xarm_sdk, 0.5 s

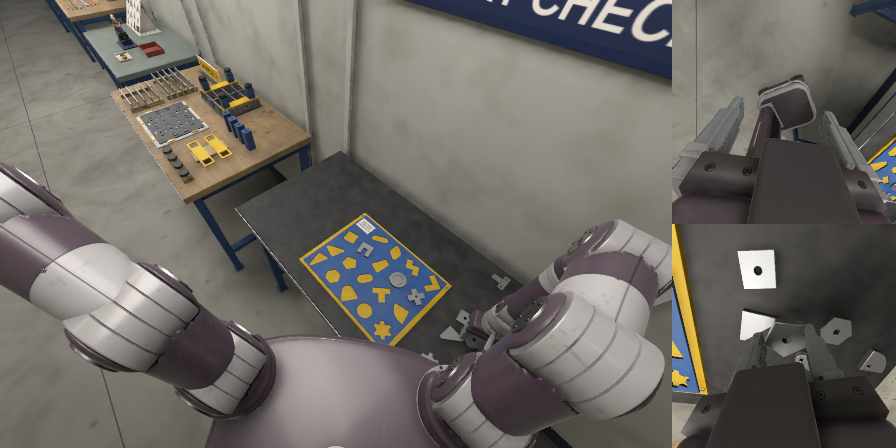R 255 -356 69, 1 -1 -100, -35 -94 0, 48. L 168 461 195, 0 0 -100, 84 -54 0, 94. Base. Camera 14 10 871, 59 8 -80, 13 -99 0
right.set_servo_cartesian([255.0, -355.9, 69.0, 179.8, -0.5, -20.6])
right.set_gripper_position(435)
left.set_servo_cartesian([168.0, 460.5, 195.2, -179.8, -0.1, 57.2])
left.set_gripper_position(850)
base.move(0.0, 0.0, 0.0)

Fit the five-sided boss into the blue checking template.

right.set_servo_cartesian([338.2, -224.3, 72.3, 180.2, -0.3, -13.5])
right.set_gripper_position(348)
left.set_servo_cartesian([168.5, 460.6, 195.0, -179.8, -0.1, 57.2])
